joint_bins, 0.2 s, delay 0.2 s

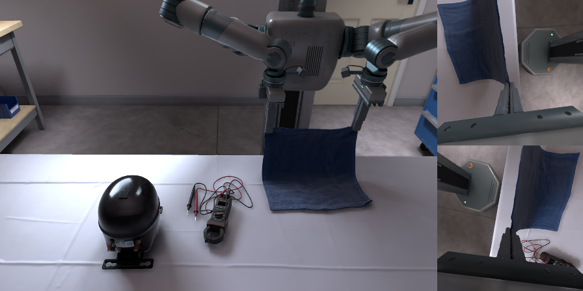R joints 122 32 -117 114 -64 74 -26, 512 -148 166, -8 -1 -100, 99 12 -8, 3. L joints 122 35 -115 120 -64 74 -8, 475 145 165, -10 -2 -99, -99 -12 10, 3. Torso joints 573. Camera 1460 -239 733, -83 -7 -56, -8 100 0

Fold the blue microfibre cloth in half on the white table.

128 128 128 128 128 128 128 3 128 128 128 127 129 128 127 0 128
